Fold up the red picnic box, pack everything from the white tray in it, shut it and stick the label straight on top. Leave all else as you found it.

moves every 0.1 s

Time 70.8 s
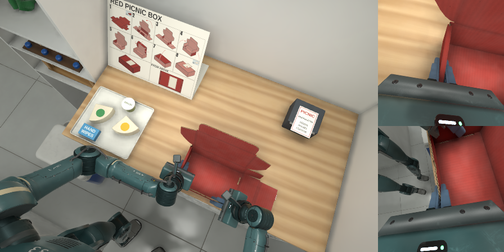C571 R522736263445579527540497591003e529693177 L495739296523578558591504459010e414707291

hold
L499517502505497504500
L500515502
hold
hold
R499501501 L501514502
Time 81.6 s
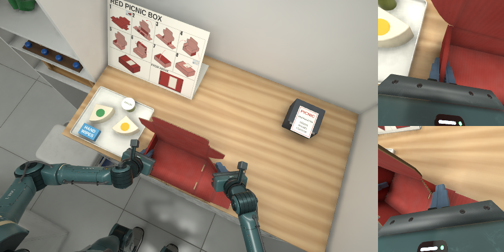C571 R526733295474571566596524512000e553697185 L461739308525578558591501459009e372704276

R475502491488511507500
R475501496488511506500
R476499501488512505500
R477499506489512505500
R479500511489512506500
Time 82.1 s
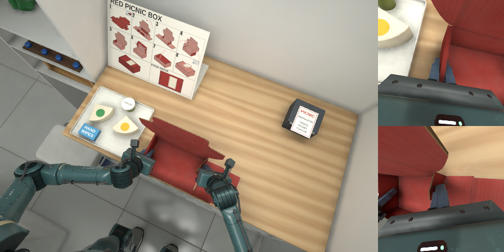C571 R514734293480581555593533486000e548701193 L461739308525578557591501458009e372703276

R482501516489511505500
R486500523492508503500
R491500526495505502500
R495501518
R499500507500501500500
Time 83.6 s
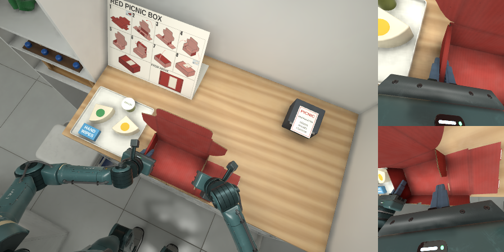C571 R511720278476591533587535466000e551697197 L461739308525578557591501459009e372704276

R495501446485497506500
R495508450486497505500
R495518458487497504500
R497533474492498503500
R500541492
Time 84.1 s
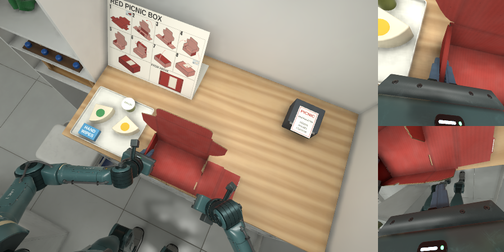C571 R509730258469594514586534463000e554696184 L461739308525578557591501459009e372704276

R508529511
R514511525
R513501533
R507500534
R495500533
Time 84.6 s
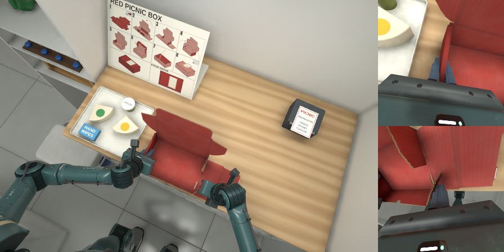C571 R513735272468594514586534463000e551698192 L461739308524578558591501459009e372704276

R484500530
R474500522
R469500512
R467500499
R469499491
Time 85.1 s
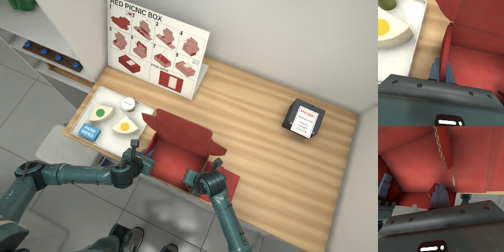C571 R499735278469594514586534463000e544702203 L461739308525578557591501459009e372704276

R481500492
hold
hold
R502499501
R513489507
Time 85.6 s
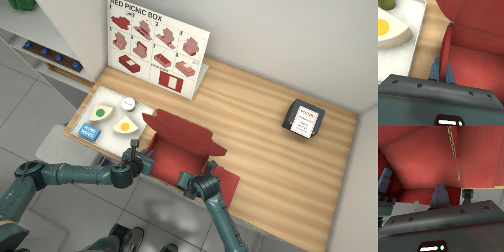C571 R496734277469594514586534463000e542703203 L461739308525578557591501458009e372704276

R525478512
R527468509
R523465503
R514477501
R505492501
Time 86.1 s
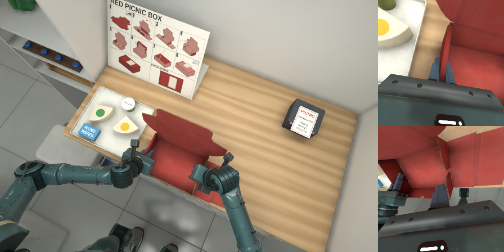C571 R507720280468594514586535463000e548696207 L461739308525578557591501458009e372704276

R500500500499500500500
hold
hold
hold
hold
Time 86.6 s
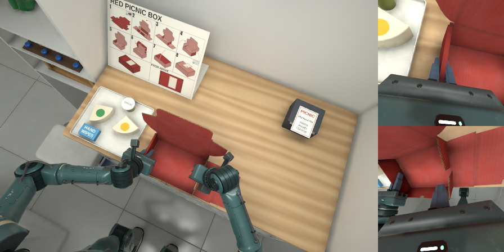C571 R507720280469594514586534463000e547696207 L461739308525578557591501458009e372704276

R502502495505502506500
R503504490509503512500
R505504486511503515500
R505503487511503516500
R505504487511504516500
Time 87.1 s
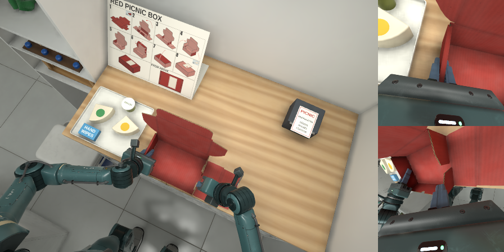C571 R509722274449581530573559466000e550700190 L461739308525578557591501458009e372704276

R504504487511504515500
R505503486511504515500
R505502485511504515500
R506503484511505514500
R506503484512507512500
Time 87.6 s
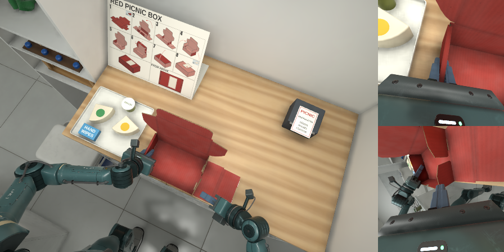C571 R512723266434556549552582476000e547702167 L461739308525578557591501458009e372704276

R507503483512509511500
R507504481512511510500 L498505500501500500500
R507504480511513507500 L498505500500500497500e493498499
R507504480510514504500 L498505501498500494500
R507504480509516502500 L497505501497500492500
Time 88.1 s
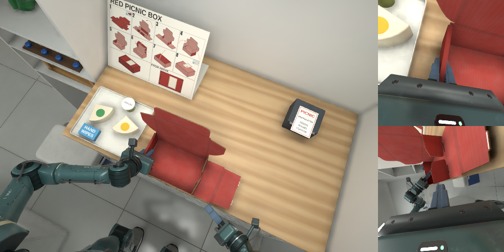C571 R516725256442535573535592484000e533704144 L461739308529578555591495459009e370703277

R507505481508517501500 L497505501497500492500
R508506481507517500500 L497505501497500492500
R510510482507517499500 L498505501498500493500
R515523488505513499500 L498505501499500495500
R518533496503508499500
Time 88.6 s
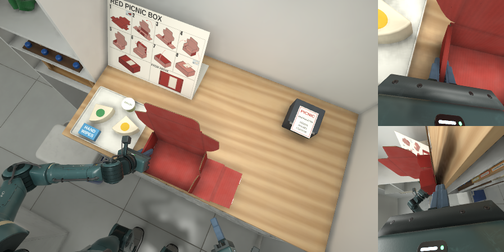C571 R523733247465525590532594486000e511705130 L460739308539577551590482459009e364702275

R514525509502504500500
R507511519
R503503524
R502503525
R502503525
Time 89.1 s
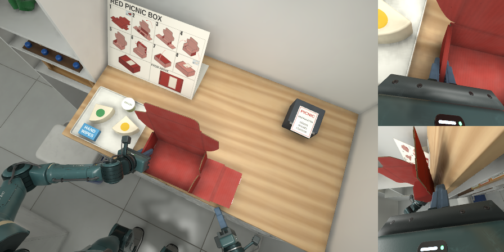C571 R526738256467524591531594487000e511712139 L460739308539577551590482459009e364702275

R502500523499500499500 L499505500502500501500
R499489518496498493500 L500505500503500505500
R495479514492496488512 L500505500505500509500
R495478511491496485500 L501505499506500511500
R497481511491498484526 L501505499506501511500
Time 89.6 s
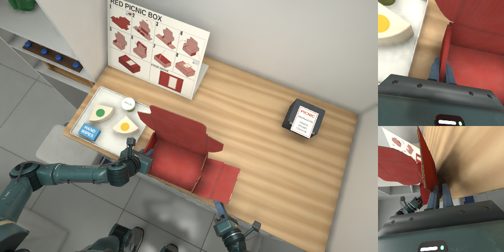C571 R524730266469539587549585479013e525709144 L460739308528578556591495460009e369703276

R499486512492499485500 L501505499505502508500
R502489513494500486522
R503491514494500486500 L499505499502501503500
R502491514493500486519
R501492514493500486500
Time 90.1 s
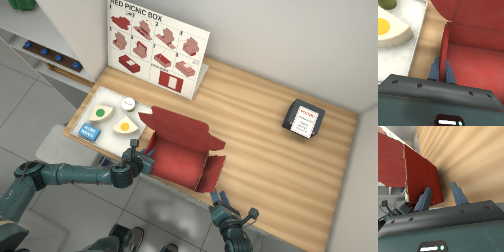C571 R525725272482556580570565470052e532710153 L461739308525578558591500460010e372703276

R500491514493500485518
R499490516493500484500
R496487517493500485518
R493485519493500485500
R491484519494500487500
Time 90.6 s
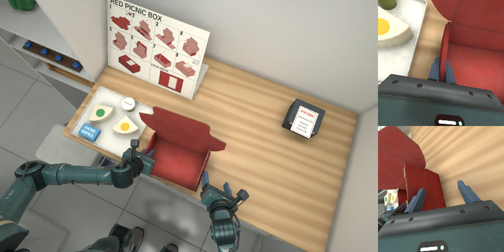C571 R523719280498568574584542464079e535713172 L461739308525578558591501460010e372703276

R493490512497500492500
R497497504499500497500
hold
hold
R489506508
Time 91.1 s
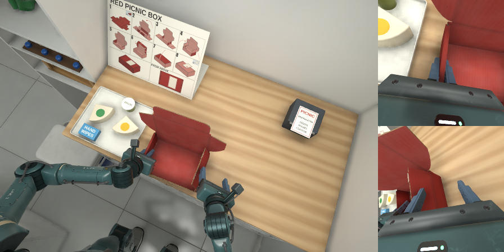C571 R521716283503570572586534463079e535713179 L461739308525578558591501460010e372703276

R479512513
R477520513
R482525510500500500491
R487523507
R491516505500500500478
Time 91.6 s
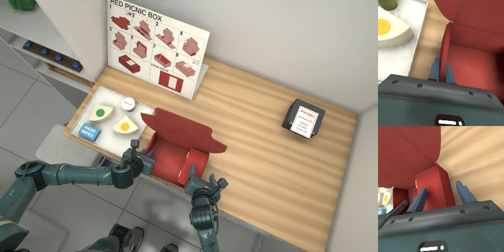C571 R511726288503569572587534463066e527717182 L461739308524578558592502460009e373704276

R494510503
R495507502499500499483
R497508502497500496500
R500510501495501491485
R502511500493501487500
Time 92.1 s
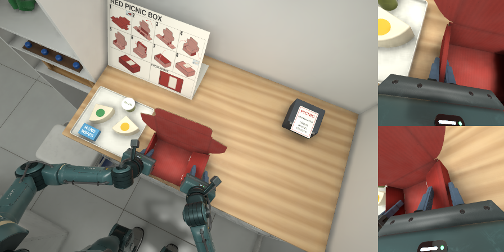C571 R510729289510571570589525462035e525719184 L461739308524578558592502460009e373703276

R504512498491500485490
R503514497489499487495
R501517497487499491500
R500519496484500494500
R499518495484500496470
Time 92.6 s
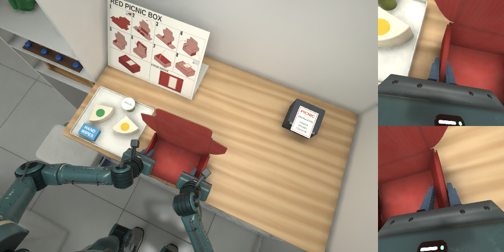C571 R510737287523582553592500460030e523718192 L461739308525578558591501459009e373703276

R500510496489500499500
R503503498
R504500499499500501500
R503500499
hold
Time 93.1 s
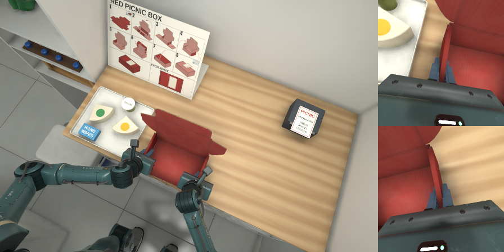C571 R511738286521585549592499461009e524718193 L460739308525578558591501459009e372703276

hold
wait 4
R502501501
R502503501501501497500
R503506502503501495500
R503507503504501493500
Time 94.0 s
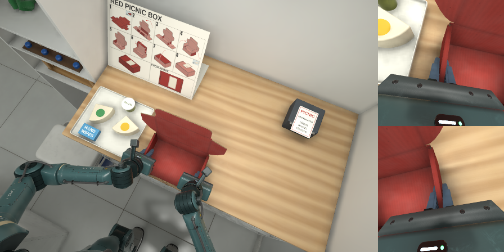C571 R511738286523583551592498462009e524718193 L460739308525578558591501459009e372703276

R503510503505501492500
R503513504504501491500
R503515503503502491500
R502515502501502493500
L500505499501501500517
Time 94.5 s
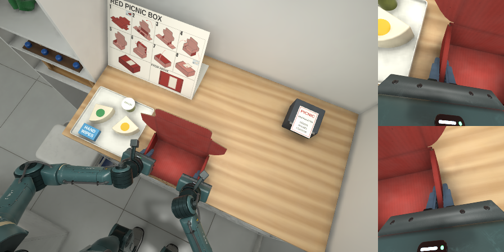C571 R512738287528577558592495462010e524718190 L460739308525578558591501459009e372703277

hold
hold
hold
R502514502499502495516
L500507501502499501500
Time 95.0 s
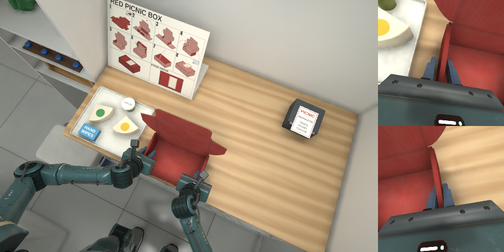C571 R512739287528577557592494462016e524718190 L461739308525578558591501459026e372703277

L500510502503499503500
R501512502500502497500 L501512503503499503500
L502514503503499503500
L503514503
L503514503
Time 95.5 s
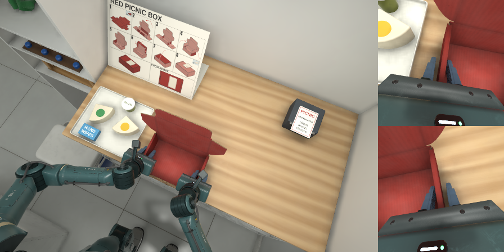C571 R512739287530577556592492462026e524718190 L460740308522578559591506459026e374703277

hold
hold
R500502506503500502500 L502505505502497498500
R500492507504500505500 L502495504501496496500e499499501
R499477501504500504500 L499483500501496496500e497496503
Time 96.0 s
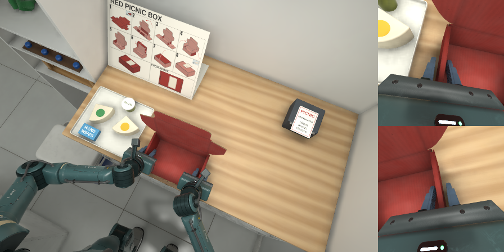C571 R512737288526578557592498462026e524718191 L461738308524578558592502460026e373703277

R495465490503501503500 L494470492501498497500e496495504
R495461483502503504500 L489461485e494493505
R497466483500506508500 L485461485499502501515
R501476489498509511500 L481471498496505503500
R504486494497511513500 L477484512493508505525
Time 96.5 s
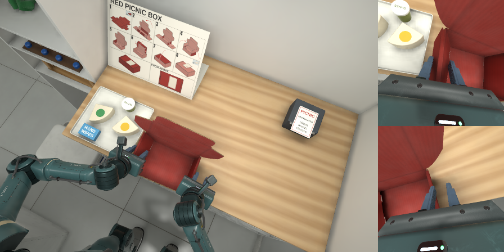C571 R511720281520581555588510453026e524718193 L453721304525580554590501457042e369699280

R505492497497512515500 L475492520492509505500
R506495498497512515503 L475496522492510505519
R507496499497511515500 L476498522492510506500
R507497500497511515500 L476498522492509506516
R507497500497512515500e494500510 L477498522492509505500
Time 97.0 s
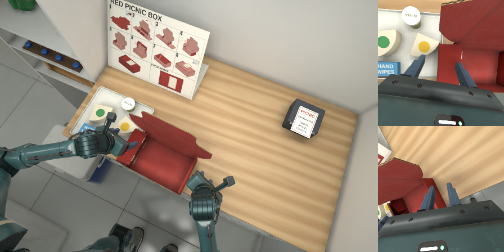C571 R514717280508587548572528436029e518719198 L441719315525589538582502443075e356688283

R507497500497512514500 L476498522492510505516
R507497501497511514500 L476498523492510506500
R507498501497511515500 L477498521492509505500
R507497501497512515500e502497506 L486499513495505503500
R507497500497512514503e514495502
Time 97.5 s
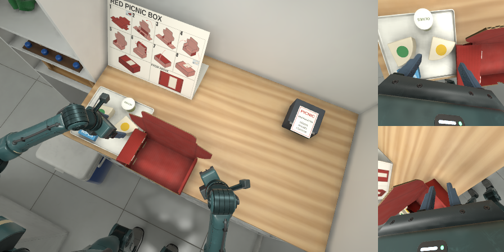C571 R518715281492590542544541420029e516718204 L430718325522595522572499431091e350681284

R507497500497512514500e518494499 L500500500
R507497501498512515500e518494498
R507496501498511515500e518493497
R507496501497511515500e518493496
R507496501497512515500e518492495
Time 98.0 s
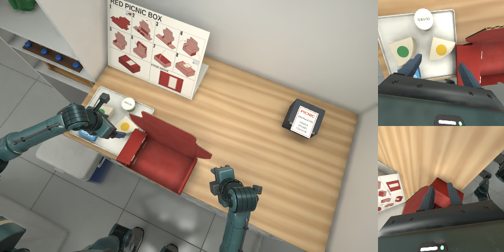C571 R522713281476588540513544411032e526714203 L430718325522595522572500431091e350681284

R507497501497512514500e518493493
R507496501498511514500e518493492
R507496501498511515504e517492491
R507495501497512515500e517492490
R507495502497512515500e517491490
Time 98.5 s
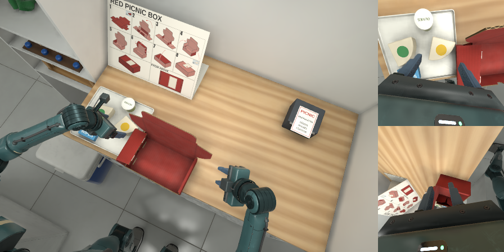C571 R525710282461582542482538409036e535710199 L430718325522595522572500431091e350681284

R507496502497511515500e513493491
R507496502498511515500e505498495
R507495502498512515500
R507495502497512515500
R507495502497511514500
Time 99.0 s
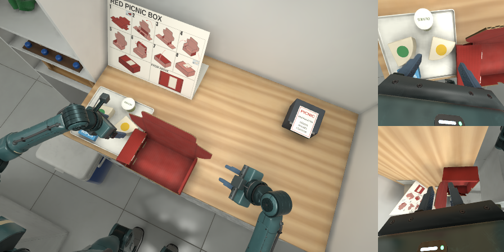C571 R529708283449572547454524414036e538709197 L430718325522595522572500431091e350681284

R508495502497511514503
R508495502497512515500
R508495502497512515504
R508495502498511514500
R508496502498511513500
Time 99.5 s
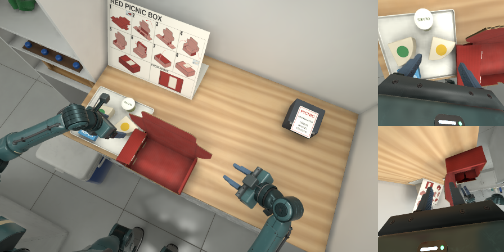C571 R534705284442560555433504426040e535711197 L430718325522595522572500431091e350681284

R505497502498507509500
R501499501
hold
hold
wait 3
R500500499
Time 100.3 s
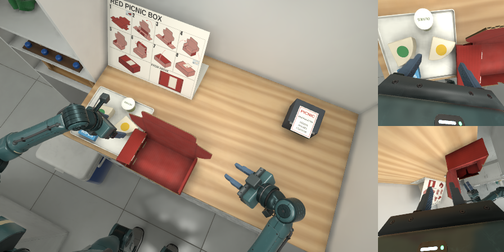C571 R534704285441558557430500428040e534712197 L430718325522595522572500431091e350681284

hold
hold
hold
R495502499501496494500
R491504498502491488500
R489505498502489485500
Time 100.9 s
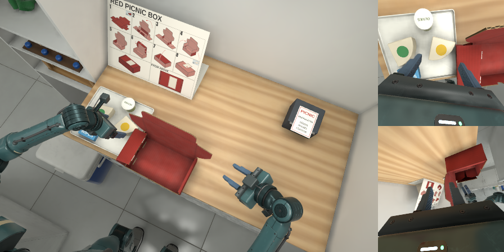C571 R533705284442560555433504426040e535711197 L430718325522595522572500431091e350681284

R489505498502488485500
R489505497502488486500e509494496
R489505497502489486500e513492493
R489504498502489486500e512493495
R489505498502489486500
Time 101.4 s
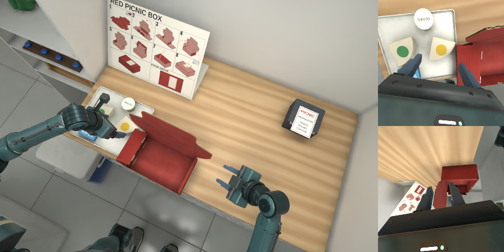C571 R526708283451574546457525413040e540708195 L430718325522595522572500431091e350681284

R490505498502489486500
R489504498502489486496
R490504498502489485500
R490505498502489485500
R490504498502488486500
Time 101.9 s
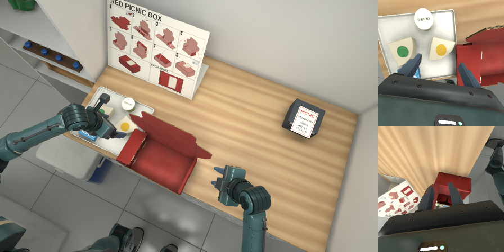C571 R521711281464584541484537409036e542706196 L430718325522595522572500431091e350681284

R490504498502488486500
R490504498502489486500
R490504499502489486500
R490503499502489486500
R490504498502489486500
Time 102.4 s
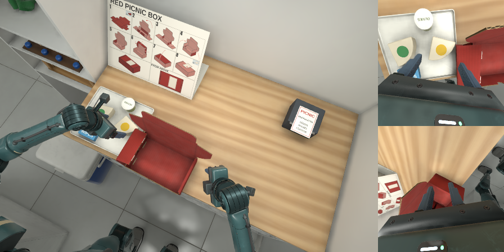C571 R516712281477590538511541410036e543704199 L430718325522595522572500431091e350681284

R490504498502489486500
R490503499502489486500
R490503499502489485500
R490503500502489485497
R490503499502489486500
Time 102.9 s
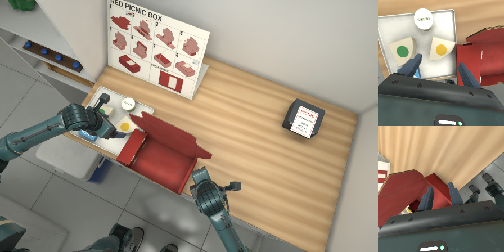C571 R510715280496592539542537417034e544702202 L430718325522595522572500431091e350681284

R491503499502489486500
R491503499502489486500
R490503500502489486500
R489502500502489486500
R489502500502489486500
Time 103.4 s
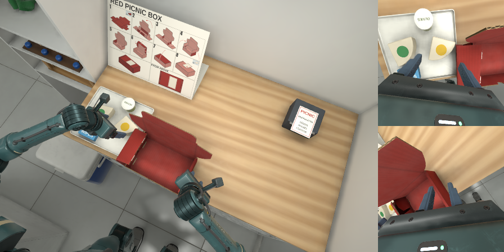C571 R505716279512589544567526430033e544701206 L430718325522595522572500431091e350681284

R490502500502489486500
R490502499502489486500
R490502499502489485500
R490503500502488485496 L501500499500500499500
R489506501502488486500 L503500494499497494500
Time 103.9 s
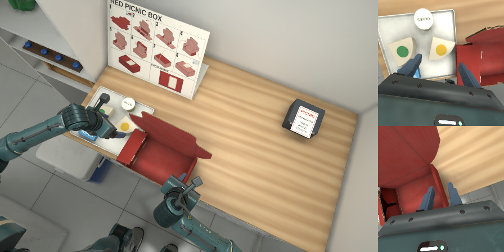C571 R499718279525582552584507447030e543700210 L430718325522595522572499431091e350681284

R490509502502490487500 L505500488498493488495e485500490
R495518504501493491500 L506500486498491485500
R500527507500497496497 L507500486498491484500
R505530510500499499500 L507500486498491484500
R507527512e501501495 L506499486498491485495
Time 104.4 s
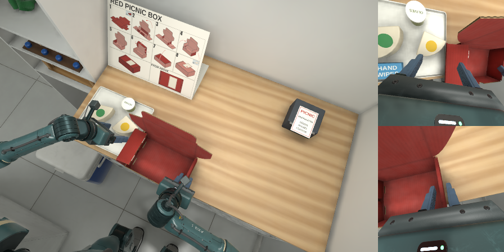C571 R498728282531577557590496456026e541701209 L433718318542587524579477443086e341682277

R507525512e501500497 L506499486498491485500
R506523512500500500492 L507499486498491485500
R503515507 L506499486498491484500
R502505503500500500492 L506499487499491484495
R508500501500499500500 L506499487499491485500
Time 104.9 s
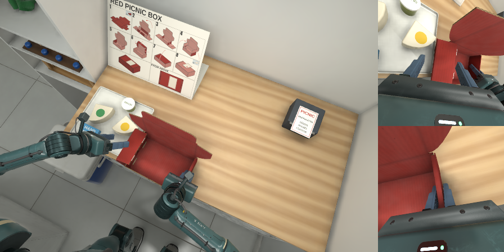C571 R500737287531577557590496456011e541702209 L437718311561573531577453457076e333682267

R516500502500498500495 L507499487498491485500
R519500503500498500500 L508501488498491484500
R520501503 L511505491498492485496
R520502503499499499500 L517514501499494488500
R519502503499498499496 L522521510499496492500
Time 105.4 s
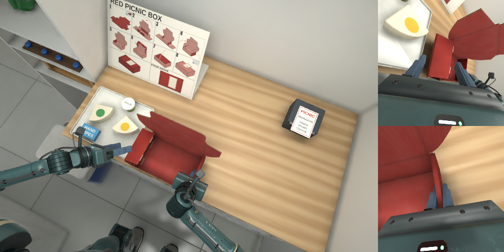C571 R509737289528577558591497459009e547698204 L442720306573556539568433470072e332690258

R512502502 L516517508
R505501500 L506506503500499499500
hold
hold
hold
hold
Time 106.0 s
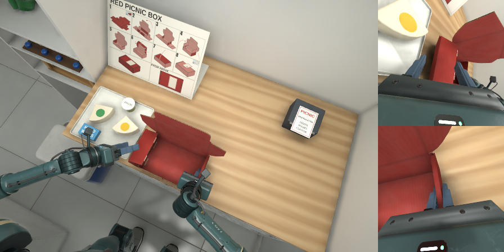C571 R512737289527577559592498461009e549697202 L447724308574553541566430471072e336696257

R500503500 L509506505
R501505500 L518512508
L523512508
L521509507500500501500
L517502502501499502500
